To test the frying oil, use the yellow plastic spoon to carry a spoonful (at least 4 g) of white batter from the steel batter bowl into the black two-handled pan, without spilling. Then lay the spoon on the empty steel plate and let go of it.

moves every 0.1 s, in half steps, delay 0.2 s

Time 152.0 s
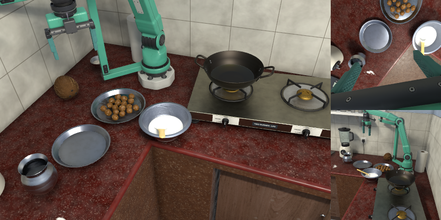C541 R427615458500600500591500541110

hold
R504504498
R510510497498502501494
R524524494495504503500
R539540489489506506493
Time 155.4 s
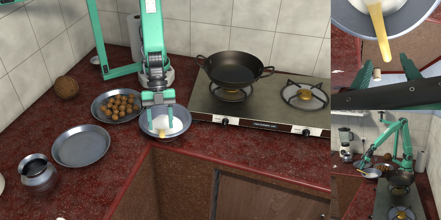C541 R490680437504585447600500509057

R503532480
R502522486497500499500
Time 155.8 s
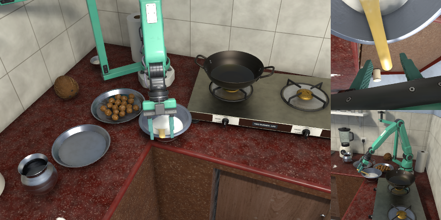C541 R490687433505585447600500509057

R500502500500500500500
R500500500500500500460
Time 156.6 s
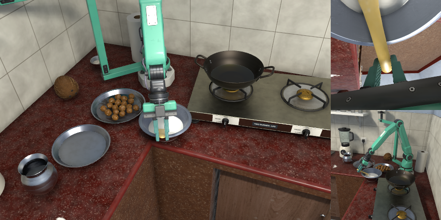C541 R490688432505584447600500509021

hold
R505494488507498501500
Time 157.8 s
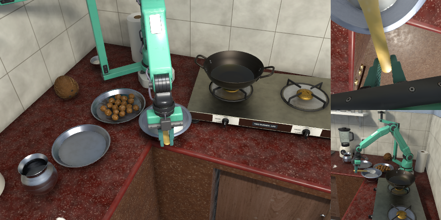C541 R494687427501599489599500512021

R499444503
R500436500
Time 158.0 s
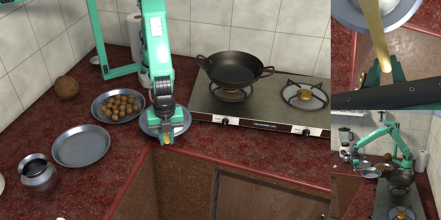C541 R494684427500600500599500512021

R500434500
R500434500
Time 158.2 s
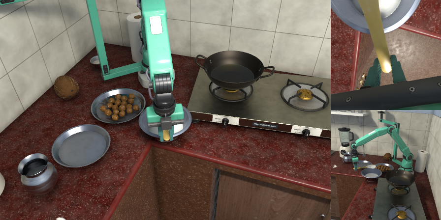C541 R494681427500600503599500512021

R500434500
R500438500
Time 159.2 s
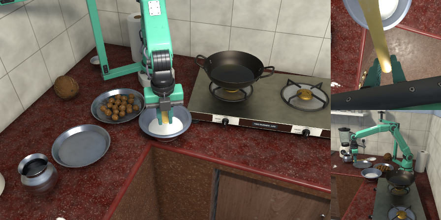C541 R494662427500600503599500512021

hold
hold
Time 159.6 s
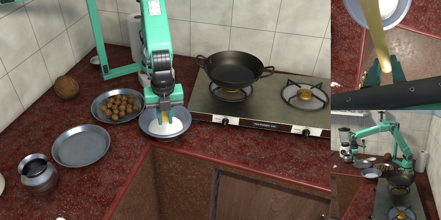C541 R494662427500600503599500512021

R514496506500498500500
R532494513500494500500
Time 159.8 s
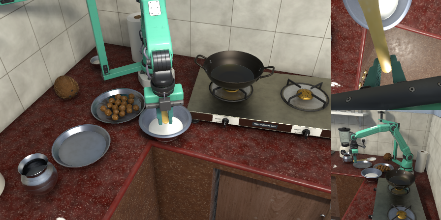C541 R494662427500600503599500512021

R547492521500488500500
R568488530500484500500
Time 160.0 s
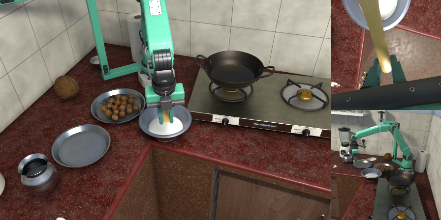C541 R495662428500600503599500512021

R583486538500480500500
R600482545500476500500
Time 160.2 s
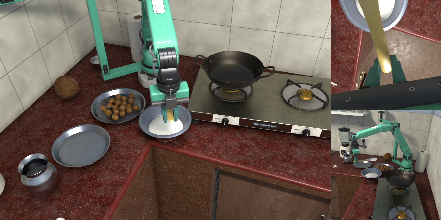C541 R500661429500600503599500516021

R613484552500472500500
R620484557500470500500
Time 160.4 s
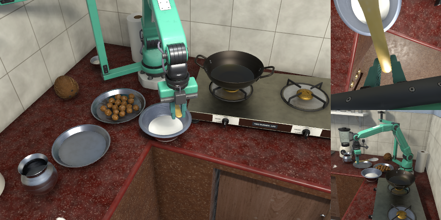C541 R506660432500600502598500521021

R622486561500468500500
R621490563500468500500
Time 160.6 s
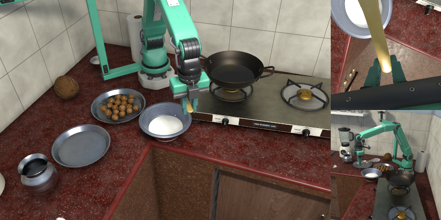C541 R513659435499600502596500527021

R621494563499468498500
R620496566499468498500
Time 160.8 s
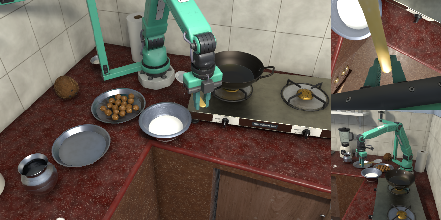C541 R526658441499600502593500537021

R621498568499468498500
R619498569500468500500
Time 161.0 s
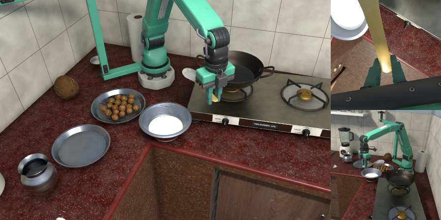C541 R536657447499600502589500546021

R618498572500468500500
R616500573500470500500
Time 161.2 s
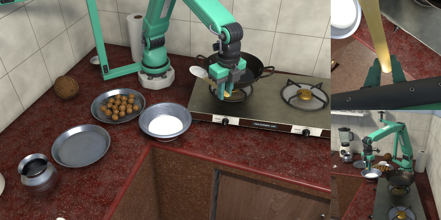C541 R546657452499600501584500554021

R615500573500470500500
R613500574500470500500
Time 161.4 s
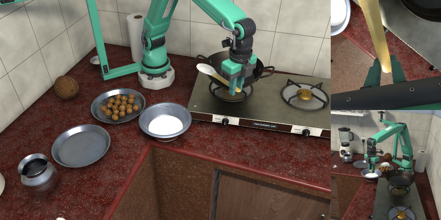C541 R555657458499600501579500561021

R612498573499470498500
R610498573499470498500
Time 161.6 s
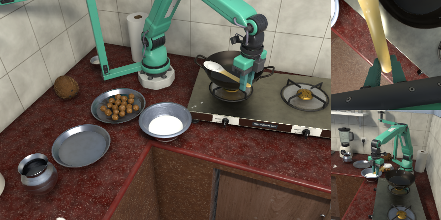C541 R562657462499600501575500566021

R608498574499472498500
R600498572500474500500
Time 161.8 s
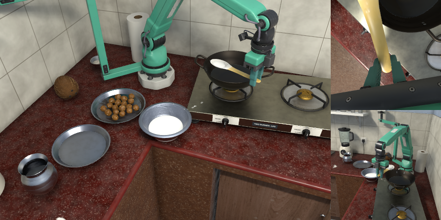C541 R572657468499600501570500572021

R590500566500478500500
R576500555500482500500
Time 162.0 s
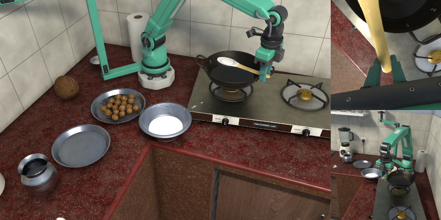C541 R583657475500600500562500579021

R562500546499484498500
R546500532
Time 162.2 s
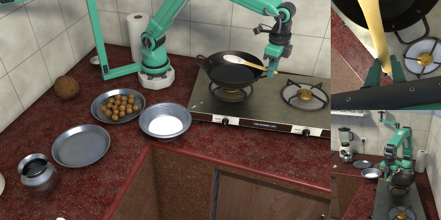C541 R590656481499600500557500582021

R532498522500492500500
hold
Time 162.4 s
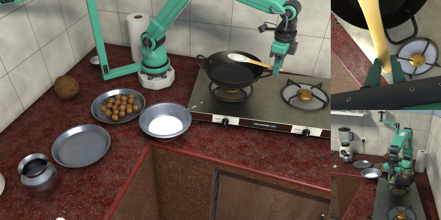C541 R595656484500600500553500585021

R507500505
hold
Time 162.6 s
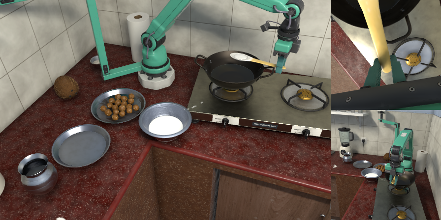C541 R598656486500600500552500586021

hold
hold
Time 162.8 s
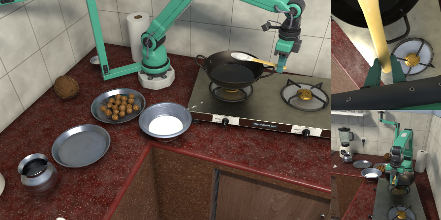C541 R598656486500600500551500586021

hold
hold
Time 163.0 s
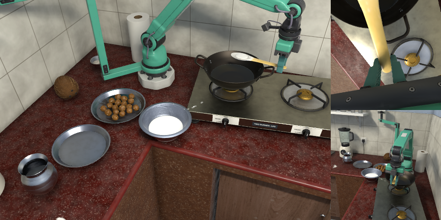C541 R598656487500600500551500586021

hold
hold
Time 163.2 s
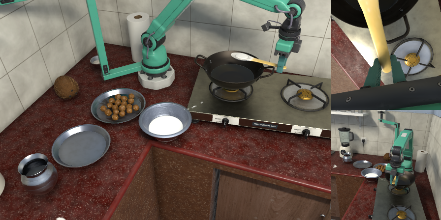C541 R598656487500600500551500586021

hold
hold
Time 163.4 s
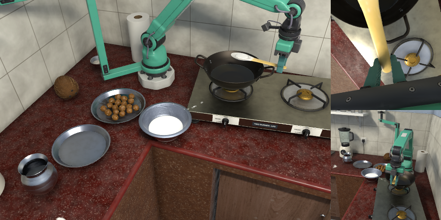C541 R598656486500600500551500586021

R500492500497500495500
R502484499494500489500
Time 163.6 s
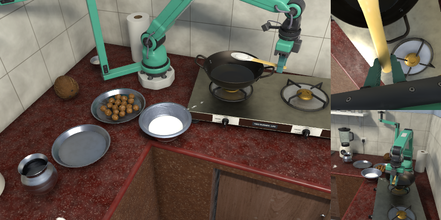C541 R598656486500600500551500586021

R502468499487500480500
R502456499483500471500
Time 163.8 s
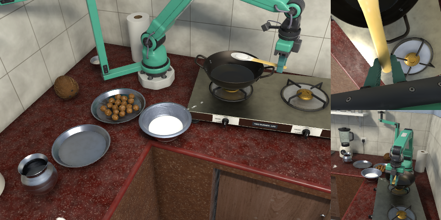C541 R598656486500600500551500586021

R499446503478500462500
R496440505476500458500
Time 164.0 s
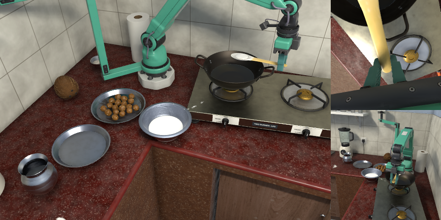C541 R599653486507600496551500586021

R490438507476500458500
R485438510476500458500
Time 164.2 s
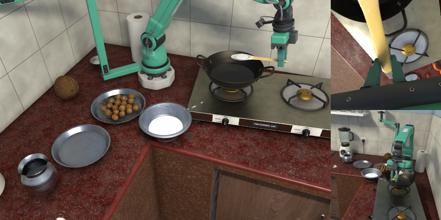C541 R599649486518598490551500586021

R480442513476500458500
R476444515475500457500
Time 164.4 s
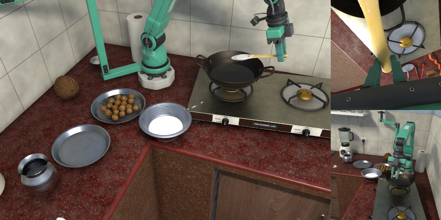C541 R598645487526595484551500586021

R471446517475500457500
R467448519475500457500
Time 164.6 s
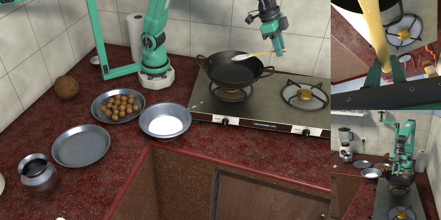C541 R597640488537590478551500586021

R464454521476500458500
R464460521478500462500
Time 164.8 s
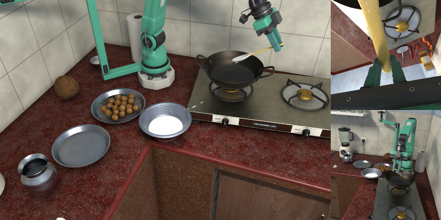C541 R595636489548583472551500586021

R467468519481500467500
R473474517484500474500
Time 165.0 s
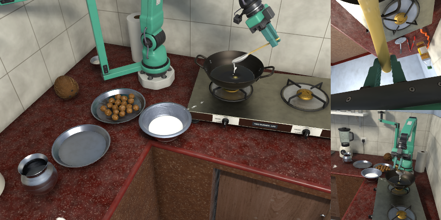C541 R591631491560572465551500586021

R478482514488500481500
R483486511491500487500
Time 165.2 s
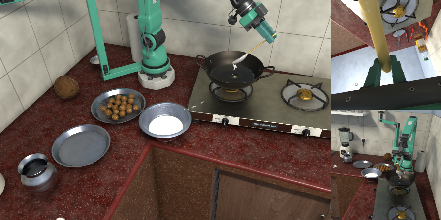C541 R588629493566564461551500586021

R486488507492500488500
R488490506494500489500
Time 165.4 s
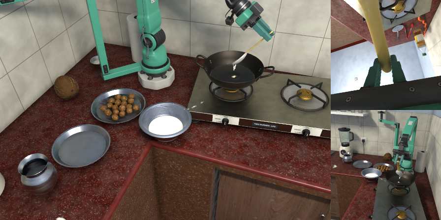C541 R587627494570559459551500586021

R489492506
R493496504497500495500
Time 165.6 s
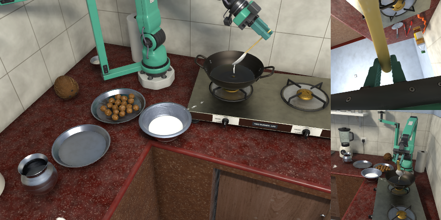C541 R585626495571556458551500586021

hold
hold
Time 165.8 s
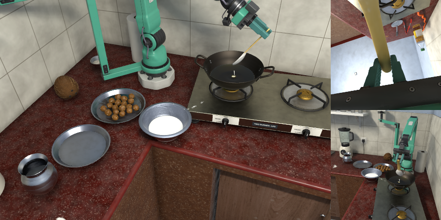C541 R585625495573554457551500586021

hold
R500498500
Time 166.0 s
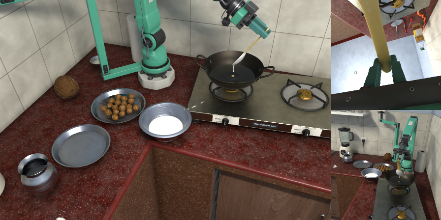C541 R584625495573553457551500586021

hold
hold
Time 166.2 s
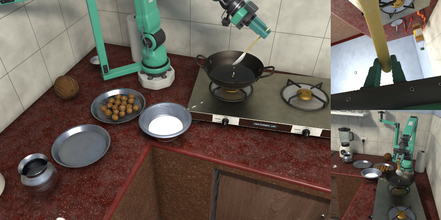C541 R584625495573553457551500586021

hold
hold
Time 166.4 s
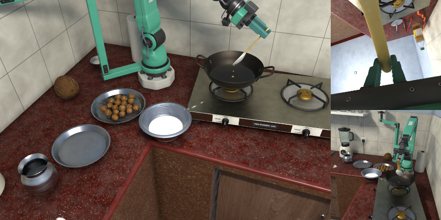C541 R584625495573553457551500586021

R502504499502500504500
R504508495504500507500
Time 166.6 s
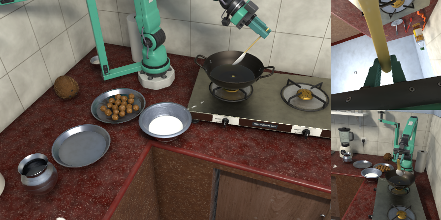C541 R584625495573553457551500586021

R511514490507500514500
R515520485512502519500
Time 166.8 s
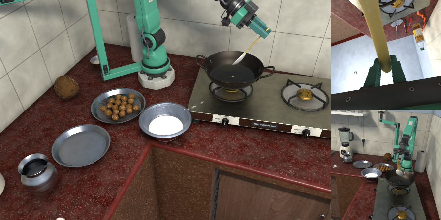C541 R584625495573554457551500586021

R523528479517502527500
R526534475520502535500
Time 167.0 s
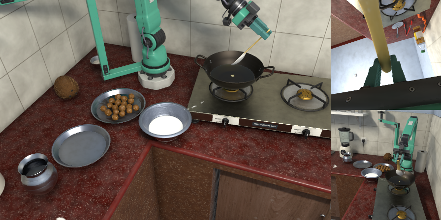C541 R585626495571556458551500586021

R526542468524502542500
R522546464527504547500
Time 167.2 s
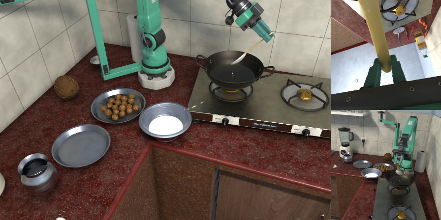C541 R587629493566564461551500586021

R505550457528504549500
R484552452528506549500
